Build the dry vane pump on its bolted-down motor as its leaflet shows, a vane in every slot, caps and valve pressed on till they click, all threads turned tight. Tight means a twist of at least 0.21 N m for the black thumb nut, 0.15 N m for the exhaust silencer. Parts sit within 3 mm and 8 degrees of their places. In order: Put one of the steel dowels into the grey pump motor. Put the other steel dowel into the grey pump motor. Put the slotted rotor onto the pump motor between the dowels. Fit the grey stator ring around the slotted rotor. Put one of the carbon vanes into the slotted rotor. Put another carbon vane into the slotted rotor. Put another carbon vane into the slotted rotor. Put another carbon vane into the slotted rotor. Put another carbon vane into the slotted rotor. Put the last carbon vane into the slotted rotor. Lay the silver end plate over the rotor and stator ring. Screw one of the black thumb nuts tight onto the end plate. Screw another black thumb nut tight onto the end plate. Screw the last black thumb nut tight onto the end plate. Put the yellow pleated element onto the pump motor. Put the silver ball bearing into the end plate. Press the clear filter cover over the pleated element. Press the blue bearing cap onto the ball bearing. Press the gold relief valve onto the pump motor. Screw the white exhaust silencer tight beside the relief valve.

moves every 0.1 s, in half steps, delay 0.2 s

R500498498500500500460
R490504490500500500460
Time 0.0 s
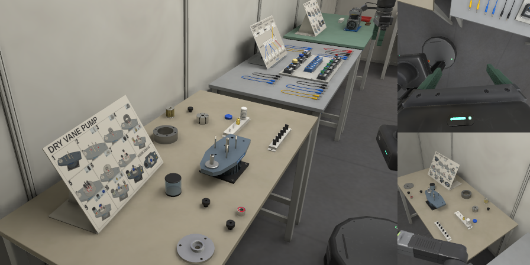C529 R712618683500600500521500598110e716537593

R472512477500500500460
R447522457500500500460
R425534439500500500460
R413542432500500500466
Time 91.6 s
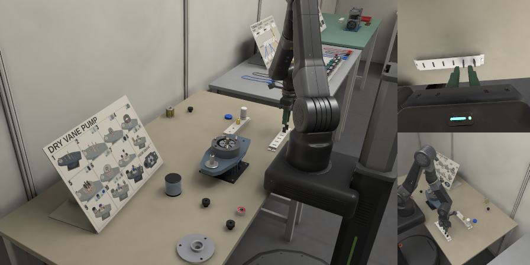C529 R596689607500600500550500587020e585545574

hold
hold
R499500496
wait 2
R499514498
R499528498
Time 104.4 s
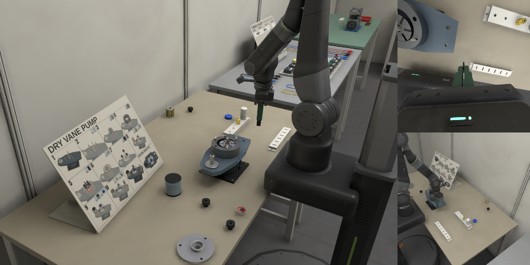C529 R555664564501600501518498598003e581526523

R423476416497478503500
R434486430498482501500
R446500442498488501500
R457518454
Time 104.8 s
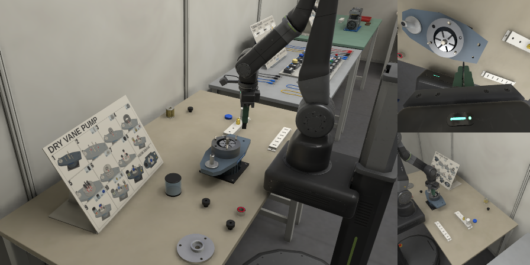C529 R539659546501600501503499600003e585526516

R464534464
R476538479
R489534491
R497520499
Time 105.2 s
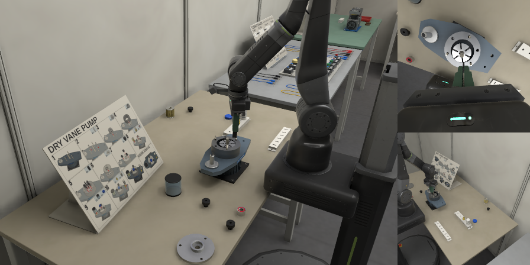C529 R532665538500600501500499600003e574527516

hold
hold
hold
hold
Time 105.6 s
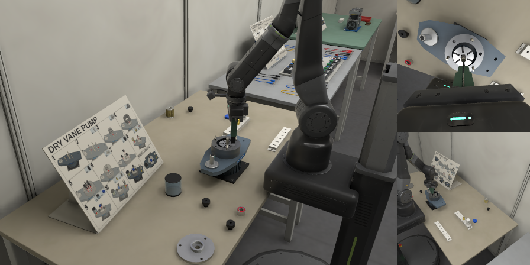C529 R531667538500600500501500600003e571528516

hold
R503500501
hold
hold
R500500500
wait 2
R501502502
R501506502
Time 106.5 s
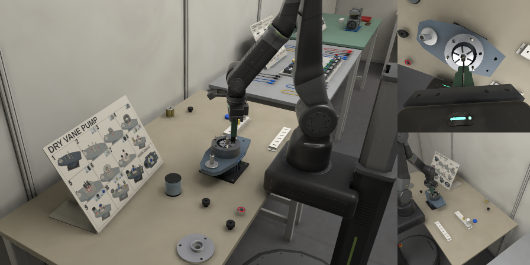C529 R532668538500600500501500600003e571528516

R500510500
R502510499
R502510499
R500498500
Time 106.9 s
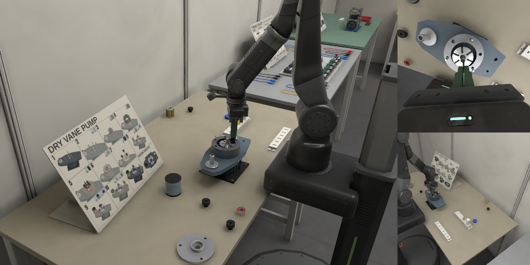C529 R531669538500600500501500600003e569528517

hold
hold
hold
hold
